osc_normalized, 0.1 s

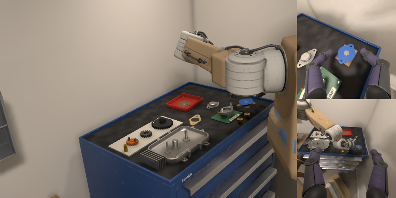R 314 56 324, 57 65 -50, 75 -66 0, 126, tips 0 -74 146, 0 74 147. L 555 155 49, 78 -13 -61, -16 -99 0, 72, tips 0 45 146, 0 -44 146. Base. Camera -777 462 634, 92 6 -39, 3 -99 -10

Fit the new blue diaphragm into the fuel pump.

[0.000, 0.000, 0.000, 0.000, 0.000, 0.000, -1.00, 0.000, 0.000, 0.000, 0.000, 0.000, 0.000, 0.016, -0.001, -0.033, 0.000, 0.000, 0.000, -0.15, 0.000, 0.000, 0.000, 0.000, 0.000, 0.000, 0.000, 0.000, 0.000]
